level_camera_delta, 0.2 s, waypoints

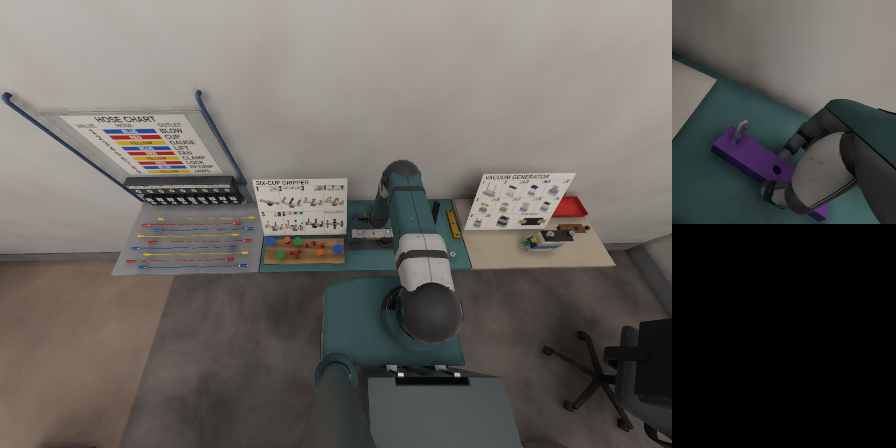R 155 1031 583, -18 98 5, 25 0 97, 13, tips 15 28 124, 15 67 125, 6 43 70. Head 0 62. Camera 1037, 0 88 47, 100 0 0

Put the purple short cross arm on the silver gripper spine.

R500500500500500500488t502516496i502485496m500500497
